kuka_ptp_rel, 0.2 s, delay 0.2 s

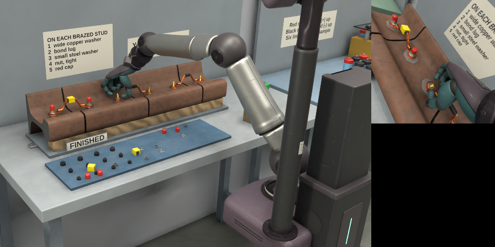R joints -24 37 -21 65 33 48 -35, 687 187 900, 0 0 -100, 86 50 0, 19, tips 17 23 107, 17 71 108, 6 44 74, -10 41 66, -22 40 59. Torso joints 472. Base. Camera -711 1003 1539, 71 -57 -41, -61 -79 4

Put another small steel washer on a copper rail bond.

PTP_REL {A1 0.92, A2 -1.73, A3 0.50, A4 -1.07, A5 -0.39, A6 3.16, A7 -1.19}
GRIP(16.0)
